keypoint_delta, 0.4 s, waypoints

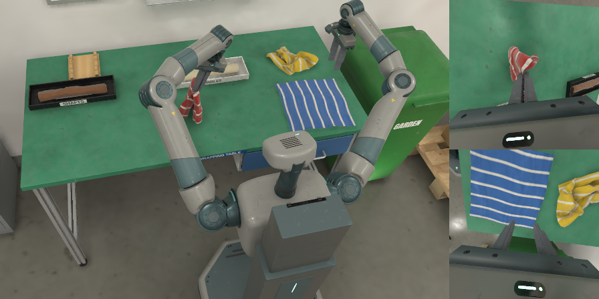R 529 1175 1378, 0 100 0, -24 0 97, 50. L -57 1187 1197, -34 94 -9, -90 -35 -27, 3. Base. Camera 2195, 4 80 60, 100 -5 0

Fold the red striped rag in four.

R500500499499500502499499502 L491532497445460488431467484 B500500500
